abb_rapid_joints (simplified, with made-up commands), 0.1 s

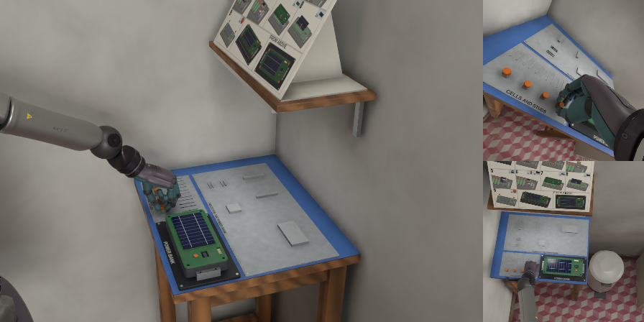R joints -70 29 -58 107 1 24 40, 543 137 23, 4 -1 -100, 95 -31 4, 7, tips 15 34 124, 24 56 125, 6 56 126, -10 40 63, -21 39 57. Torso joints 486. Base. Camera -9 -928 771, 53 71 -47, 80 -60 0
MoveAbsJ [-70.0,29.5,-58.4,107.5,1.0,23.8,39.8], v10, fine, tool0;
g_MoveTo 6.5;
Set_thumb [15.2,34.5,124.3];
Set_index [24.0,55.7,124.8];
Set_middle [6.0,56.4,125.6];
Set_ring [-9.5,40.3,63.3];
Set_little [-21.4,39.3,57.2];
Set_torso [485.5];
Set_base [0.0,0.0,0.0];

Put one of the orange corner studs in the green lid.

MoveAbsJ [-71.4,27.7,-60.1,106.6,-0.1,26.1,39.7], v80, fine, tool0;
g_MoveTo 0.0;
Set_thumb [15.9,39.1,123.3];
Set_index [23.5,53.5,124.0];
Set_middle [5.9,52.1,124.2];
Set_ring [-9.6,40.4,61.1];
Set_little [-21.4,40.3,55.2];
Set_base [0.2,-0.1,0.0];
